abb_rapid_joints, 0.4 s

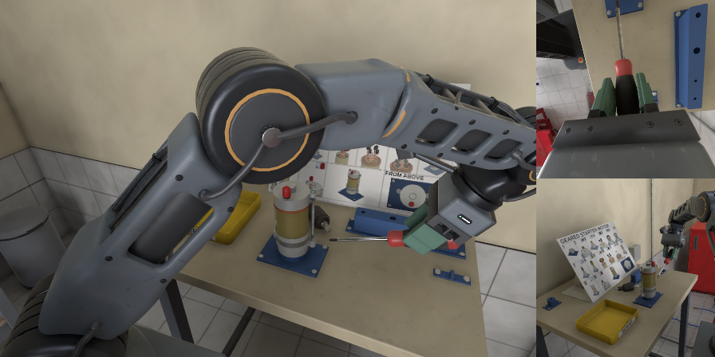R joints 56 38 73 18 94 36, 374 -359 127, 3 50 -86, 100 -7 -1, 33. Torso joints 408. Base. Camera -63 -289 471, 80 32 -51, 34 -94 -6
MoveAbsJ [55.7,38.0,73.1,17.9,93.5,35.8], vmax, fine, tool0;
g_MoveTo 32.7;
Set_torso [408.2];
Set_base [0.0,0.0,0.0];

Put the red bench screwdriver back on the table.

MoveAbsJ [58.8,59.4,52.1,18.5,109.3,25.1], vmax, fine, tool0;
g_MoveTo 0.5;
